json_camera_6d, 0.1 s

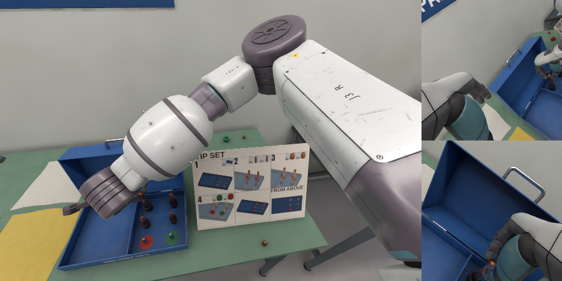R -256 188 568, 1 71 71, -24 -69 69, 9, tips 22 40 153, 30 70 154, 5 70 155. L -553 86 340, -1 73 68, -28 65 -71, 119, tips 22 14 152, 30 -130 154, 6 -130 154. Base. Head -10 42. Camera 648, 0 -74 -67
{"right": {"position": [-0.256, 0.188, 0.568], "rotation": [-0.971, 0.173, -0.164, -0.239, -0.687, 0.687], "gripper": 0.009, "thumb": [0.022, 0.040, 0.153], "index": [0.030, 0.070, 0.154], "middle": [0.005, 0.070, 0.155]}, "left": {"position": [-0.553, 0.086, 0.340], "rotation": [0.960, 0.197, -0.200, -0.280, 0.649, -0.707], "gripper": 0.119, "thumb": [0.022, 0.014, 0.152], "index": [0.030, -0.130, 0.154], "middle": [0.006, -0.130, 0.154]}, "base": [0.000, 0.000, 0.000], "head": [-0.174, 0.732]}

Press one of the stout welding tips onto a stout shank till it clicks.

{"right": {"position": [-0.256, 0.188, 0.569], "rotation": [-0.971, 0.173, -0.164, -0.238, -0.687, 0.686], "gripper": 0.000, "thumb": [0.021, 0.050, 0.150], "index": [0.030, 0.067, 0.153], "middle": [0.006, 0.064, 0.153]}, "left": {"position": [-0.553, 0.086, 0.340], "rotation": [0.960, 0.197, -0.200, -0.281, 0.649, -0.707], "gripper": 0.119, "thumb": [0.022, 0.014, 0.152], "index": [0.030, -0.130, 0.154], "middle": [0.006, -0.130, 0.154]}, "base": [0.000, 0.000, 0.000], "head": [-0.173, 0.732]}
